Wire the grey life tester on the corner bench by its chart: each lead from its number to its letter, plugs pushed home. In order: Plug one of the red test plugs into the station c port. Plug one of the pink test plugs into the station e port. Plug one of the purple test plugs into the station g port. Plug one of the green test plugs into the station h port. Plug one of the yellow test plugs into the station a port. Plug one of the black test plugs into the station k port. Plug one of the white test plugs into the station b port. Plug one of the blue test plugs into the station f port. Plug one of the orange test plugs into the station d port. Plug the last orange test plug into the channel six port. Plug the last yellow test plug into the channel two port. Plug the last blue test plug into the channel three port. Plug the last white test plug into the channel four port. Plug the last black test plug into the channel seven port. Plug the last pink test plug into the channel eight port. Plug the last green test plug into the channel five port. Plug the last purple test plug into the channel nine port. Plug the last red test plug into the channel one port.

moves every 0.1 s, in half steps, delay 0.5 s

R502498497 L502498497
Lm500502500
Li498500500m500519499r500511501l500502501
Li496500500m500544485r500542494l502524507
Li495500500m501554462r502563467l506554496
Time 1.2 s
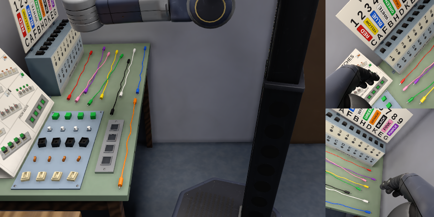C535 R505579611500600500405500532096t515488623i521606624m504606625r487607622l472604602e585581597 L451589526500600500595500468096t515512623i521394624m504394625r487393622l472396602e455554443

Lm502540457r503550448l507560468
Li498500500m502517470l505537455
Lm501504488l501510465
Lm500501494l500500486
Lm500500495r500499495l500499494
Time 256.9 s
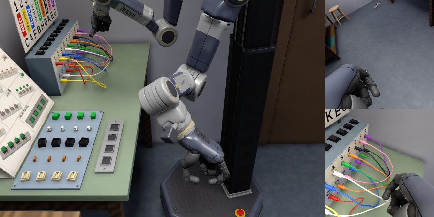C535 R428623567462592489504514599028t516517607i516577608m506544574r490541565l479540559e503622565 L521639377491597478401493508010t518471606i518435607m506457574r490460566l478461559e519619459

hold
hold
hold
hold
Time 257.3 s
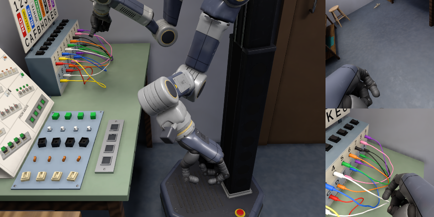C535 R428623567462592489504514599028t516517607i516577608m506544574r490540566l479540559e503622565 L521639377491597478401493508010t518471606i518435607m506457574r490460566l478461559e519619459

hold
hold
hold
hold
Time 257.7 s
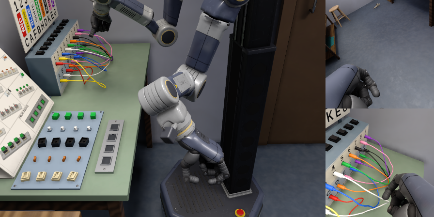C535 R428623566462592489504514599028t516517607i516577608m506544574r490540566l479540559e503622565 L521639377491597478401493508010t518471606i518435607m506457574r490460566l478461559e519619459

hold
hold
hold
hold
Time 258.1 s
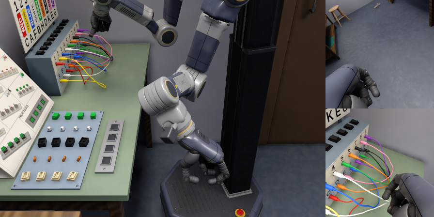C535 R428623566462592489504514599028t516517607i516577608m506544574r490540566l479540559e503622565 L521639377491597478401493508010t518471606i518435607m506457574r490460566l478461559e519619459

done
